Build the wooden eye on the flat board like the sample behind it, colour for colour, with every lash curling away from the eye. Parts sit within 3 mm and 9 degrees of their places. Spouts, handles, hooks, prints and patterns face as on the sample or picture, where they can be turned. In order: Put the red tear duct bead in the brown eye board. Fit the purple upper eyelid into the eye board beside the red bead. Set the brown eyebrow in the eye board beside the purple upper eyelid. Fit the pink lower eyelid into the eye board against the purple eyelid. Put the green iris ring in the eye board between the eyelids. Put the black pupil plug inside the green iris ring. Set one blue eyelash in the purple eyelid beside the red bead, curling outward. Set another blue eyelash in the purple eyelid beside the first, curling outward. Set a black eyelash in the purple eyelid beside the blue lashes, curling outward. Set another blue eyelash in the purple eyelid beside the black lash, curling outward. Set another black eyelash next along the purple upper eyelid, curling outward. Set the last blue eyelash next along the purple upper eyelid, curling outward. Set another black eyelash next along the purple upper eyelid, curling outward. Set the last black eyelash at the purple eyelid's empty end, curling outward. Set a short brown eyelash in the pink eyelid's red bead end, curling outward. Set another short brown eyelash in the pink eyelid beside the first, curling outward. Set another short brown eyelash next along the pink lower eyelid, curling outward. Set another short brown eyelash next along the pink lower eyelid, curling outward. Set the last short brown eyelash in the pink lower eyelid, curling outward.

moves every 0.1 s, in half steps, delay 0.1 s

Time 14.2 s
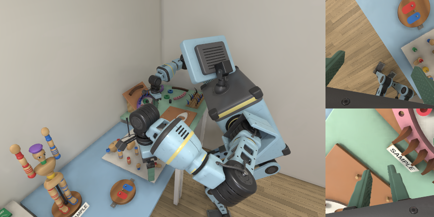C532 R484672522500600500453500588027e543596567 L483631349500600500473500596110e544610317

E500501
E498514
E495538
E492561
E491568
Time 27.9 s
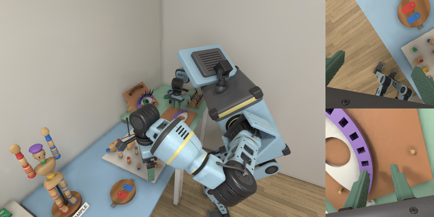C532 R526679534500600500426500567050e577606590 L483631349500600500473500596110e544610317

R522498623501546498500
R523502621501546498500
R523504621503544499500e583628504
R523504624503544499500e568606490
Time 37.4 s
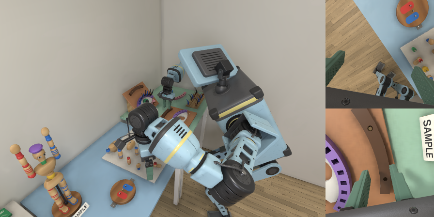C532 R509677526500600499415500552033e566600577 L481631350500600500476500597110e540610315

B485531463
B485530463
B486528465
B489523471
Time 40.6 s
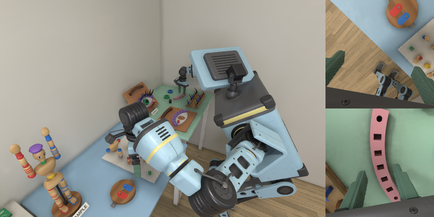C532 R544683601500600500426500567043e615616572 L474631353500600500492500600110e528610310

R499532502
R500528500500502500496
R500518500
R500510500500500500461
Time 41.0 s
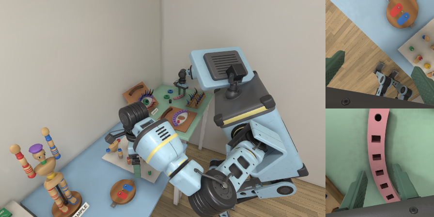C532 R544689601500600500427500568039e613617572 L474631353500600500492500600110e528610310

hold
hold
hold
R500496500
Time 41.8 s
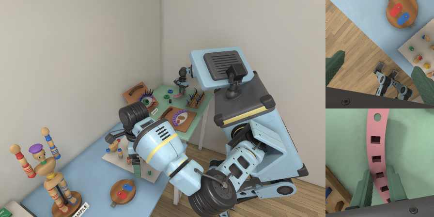C532 R544680600500600500426500567023e616615572 L474631353500600500492500600110e528610310

R502438431500496500500
R502460398501492498500
R502480380501490498500
R502494374498490499500e510510501
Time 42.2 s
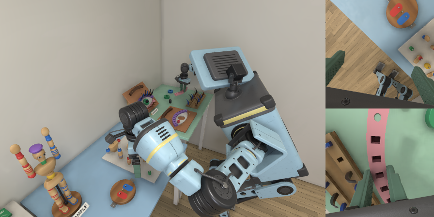C532 R544670580500600501423499563023e621614572 L474631353500600500492500600110e528610310

R502502372498490499500
R503504370498490499500
R501502370498490499500
R501504370498490499500
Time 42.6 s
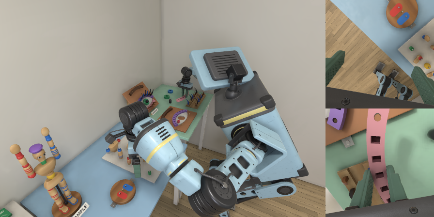C532 R545670552500600501418499557023e620612572 L474631353500600500492500600110e528610310

R501504370498490499500
R501504370497492501500
R501506370497492501500e430458481
R502512372498490499500
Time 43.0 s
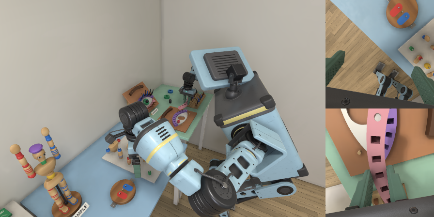C532 R546670524499600501414499552023e607603568 L474631353500600500492500600110e528610310

R502530380496490499500
R500544397496492499500
R499548432
R501544466498498499500
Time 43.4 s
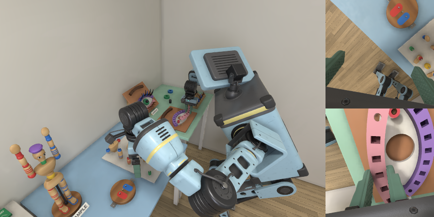C532 R546678503500600501412500547023e589596561 L474631353500600500492500600110e528610310

R500528487
hold
hold
R500500500
hold
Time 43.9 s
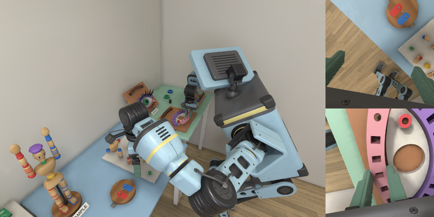C532 R546681501500600500411500547023e586597560 L474631353500600500492500600110e528610310

R497506501
R497510501
R497510501
R497510501
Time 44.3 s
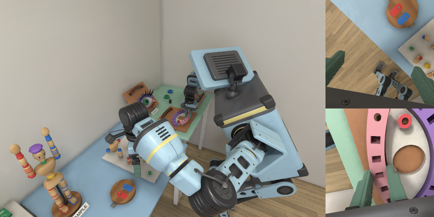C532 R546683502500600500411500546023e586598560 L474631353500600500492500600110e528610310

R500512500
R500512500
R500510500
R500510500
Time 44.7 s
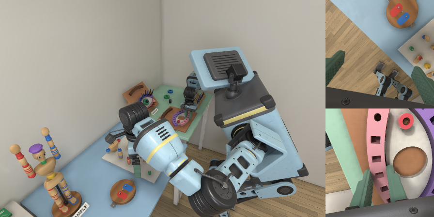C532 R545686502500600500411500547023e584599560 L474631353500600500492500600110e528610310

R500510500
R500512500
R500512500
R500500500
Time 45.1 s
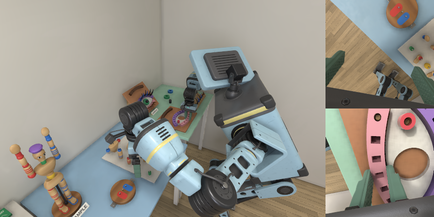C532 R545687502500600500411500546023e584599560 L474631353500600500492500600110e528610310

hold
hold
hold
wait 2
R500500500500500500510
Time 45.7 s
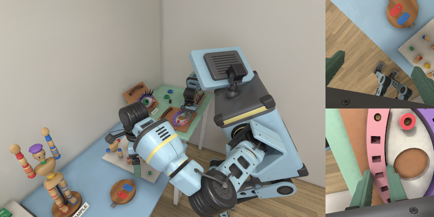C532 R545687502500600500411500547023e584599560 L474631353500600500492500600110e528610310

hold
hold
hold
hold
R499484504
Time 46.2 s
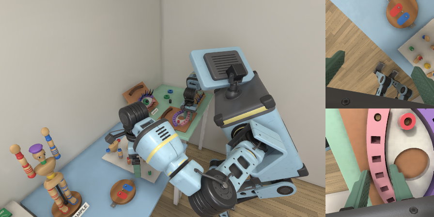C532 R545687502500600500411500547033e584599560 L474631353500600500492500600110e528610310

R497462509500498500500
R488450530500494500500
R478452560500486500540
R467466588500480500540
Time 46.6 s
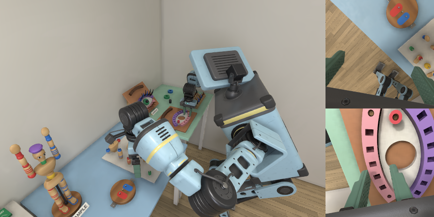C532 R543678509500600500409500542033e592597563 L474631353500600500492500600110e528610310

R462482603500476500540
R460494609500474500529
R457502610502474501500e522530516
R457506610502474501500
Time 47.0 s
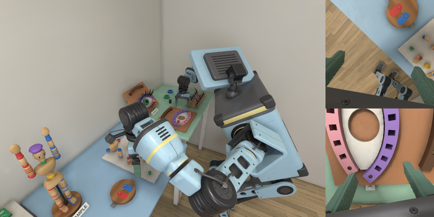C532 R534675532500600499403500524076e600603567 L474631353500600500492500600110e528609310

R457506610503474499500
R457506610503474499500
R457504610502474501500
R457506610502474501500
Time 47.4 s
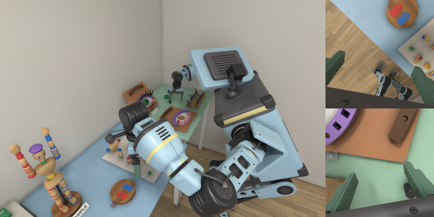C532 R524676556500600499400500504076e599606568 L474631353500600500492500600110e528609310

R457506610502474501500
R455506610502474501500
R455506610502474501500
R458508600502476501500
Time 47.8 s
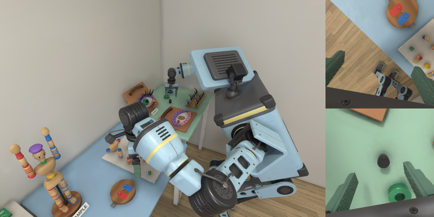C532 R516678578501600499401500487076e593607566 L474631353500600500492500600110e528609310

R463512585502478501500
R470514572502482501500
R477518551501488503500
R486520531502492501500
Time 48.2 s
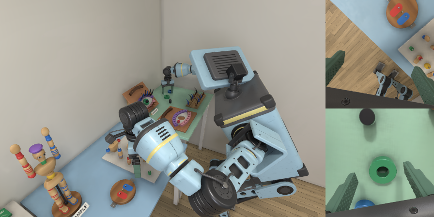C532 R509681597500600499404500472076e577615561 L474631353500600500492500600110e528609310

R491514514
hold
hold
R500500500
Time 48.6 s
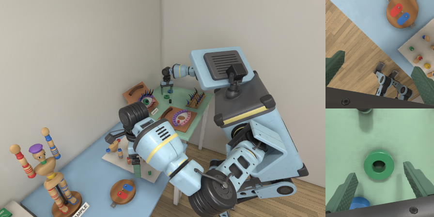C532 R508682598500600500404500470076e574617559 L474631353500600500492500600110e528609310

R500504500
R499518502
R501532503
R502534501
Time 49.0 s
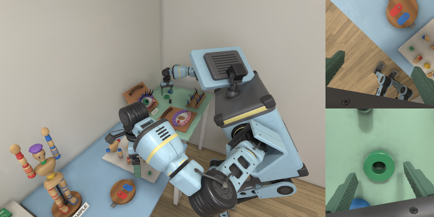C532 R508686599500600500404500470076e573619559 L474631353500600500492500600110e528609310

R500528500499500502496
R500518500
R500510500500500500460
R500504500500500500460
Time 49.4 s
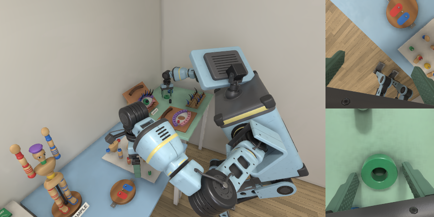C532 R508690599500600500404500470058e574621560 L474631353500600500492500600110e528609310

R500500500500500500460
R500500500500500500490
R501492498500500500490
R503468492500498500490
R506448481
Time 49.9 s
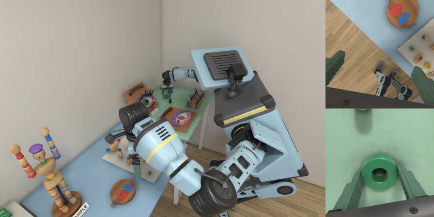C532 R509689598500600500405500470055e575619560 L474631353500600500492500600110e528609310

R513446454500494500500
R519452430500490500500
R526468410500488500500
R531484394499486497500
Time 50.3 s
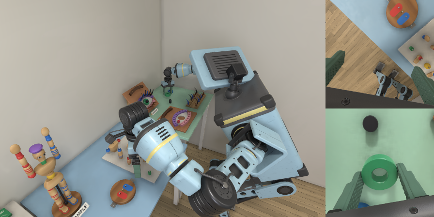C532 R512678587499600501406499465055e587609565 L474631353500600500492500600110e528609310

R532494384499484497500
R533498380498484499500e539490511
R533500380498484499500e527494507
R533500380498484499500e516494503
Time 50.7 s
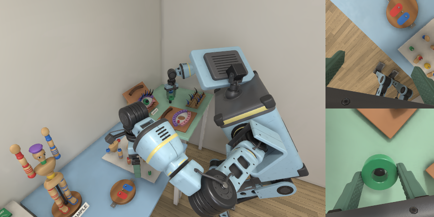C532 R519677561500600500411500454055e595606567 L474631353500600500492500600110e528610310

R534502378500482500500e503494499
R534502378500482500500
R532504378498484499500
R531504380498484499500
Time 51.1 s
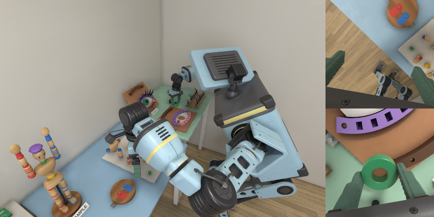C532 R527677535499600501418500443055e594604566 L474631353500600500492500600110e528610310

R531512386498484499500
R528520396498486499500
R519528424498490499500
R511532455498494499500
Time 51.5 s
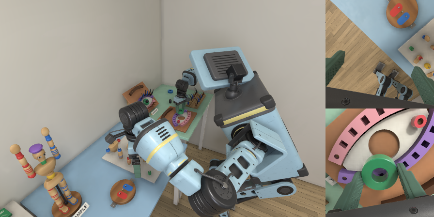C532 R533680511500600500425500434055e586600561 L474631353500600500492500600110e528610310

R506524481
R502510494500498500500
hold
hold
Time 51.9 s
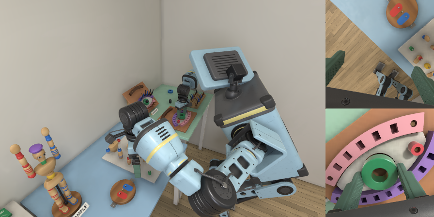C532 R534684508500600500426500433055e583601560 L474631353500600500492500600110e528610310

hold
R497502501
R497506503
R499508502
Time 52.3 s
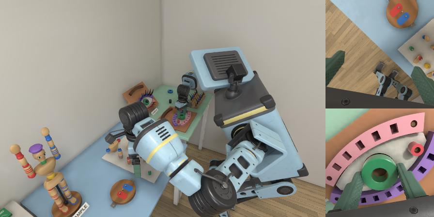C532 R534685508500600500426500432055e583601560 L474631353500600500492500600110e528610310

R499510502500502500500
R500510500
R500512500
R500512500
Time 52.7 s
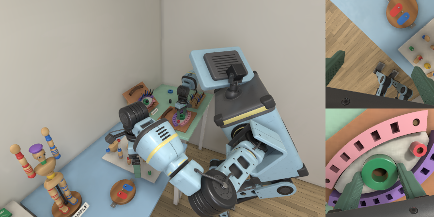C532 R534687508500600500426500433055e582602560 L474631353500600500492500600110e528610310

R500510500
R500512500
R500500500
hold
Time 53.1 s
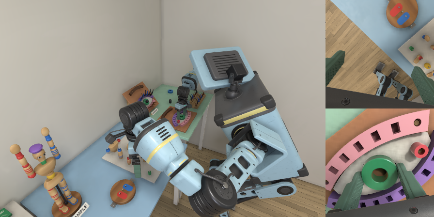C532 R534687508500600500426500433055e582602560 L474631353500600500492500600110e528610310

hold
hold
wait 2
R500500500500500500510
R498500499500500500509
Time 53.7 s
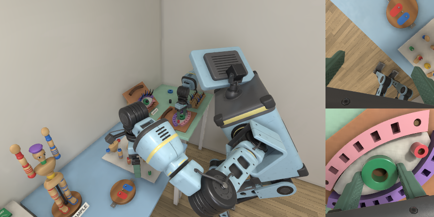C532 R534687508500600500426500433060e582602560 L474631353500600500492500600110e528610310

hold
R500500500
R499498502
R500478506500498500500
R497454514
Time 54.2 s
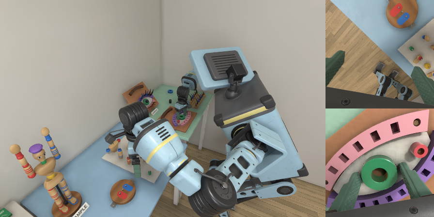C532 R534687508500600500426500433064e583601560 L474631353500600500492500600110e528610310

R488446542500494500500
R479452575500488500478
R473470601500484500500
R469486614501482498500
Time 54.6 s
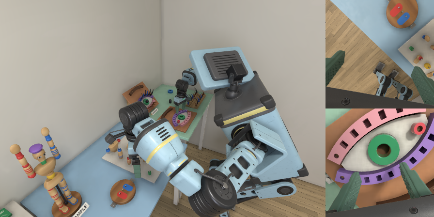C532 R530676520500600500430499428052e592601564 L474631353500600500492500600110e528610310

R467494618501482498500
R467500618502482501500
R467502618502482501500e510522509
R467504618502482501500e498522506
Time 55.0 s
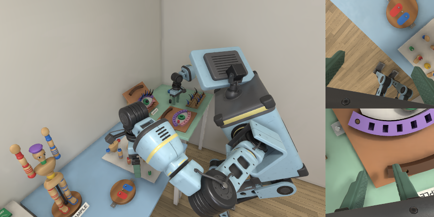C532 R523675546500600500441500419042e596605567 L474631353500600500492500600110e528610310

R469508612502482501500
R471510600502484501500
R477516575502488501500
R484520547502492501500
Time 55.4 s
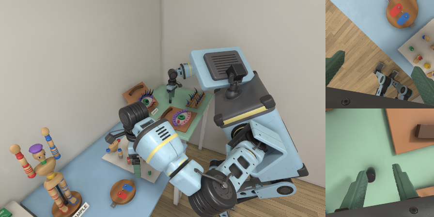C532 R517676569500600499451499413042e592608567 L474631353500600500492500600110e528610310

R492514523
R497506508500498500500
hold
hold
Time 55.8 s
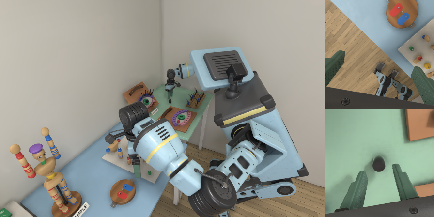C532 R516679574500600500454500411042e591609566 L474631353500600500492500600110e528610310

R498514499502500501500
R499530502
R499534502
R499530502500500500496
